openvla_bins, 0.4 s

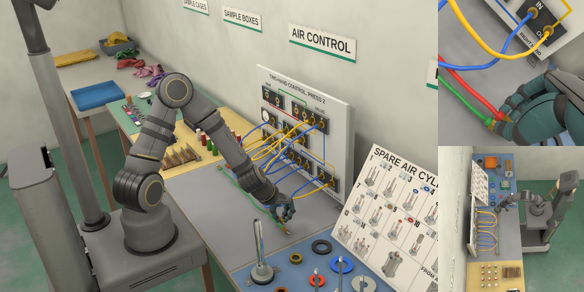R 188 220 1294, 5 87 49, 90 -25 35, 9, tips 13 30 104, 18 51 105, 3 51 105. Base. Camera 881, -12 -87 -48

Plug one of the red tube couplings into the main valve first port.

100 67 126 121 93 96 1 128 132 126 128 125 127 128 128 128 128 128 128
